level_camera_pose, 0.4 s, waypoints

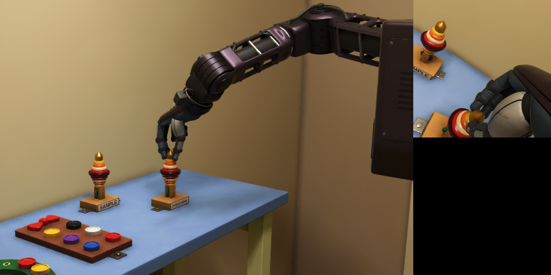R -68 316 1252, -4 100 -4, -70 0 71, 10, tips 13 28 104, 20 50 105, 5 51 105, -8 34 51, -17 34 46. Camera 424, 0 22 98, 100 -2 0
R483579563496600496430500571010t500500500i500500500m500500500r500500500l500500500

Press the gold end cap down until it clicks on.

R483582563496600496430500571012t500499500i500500499m501501500r500501500
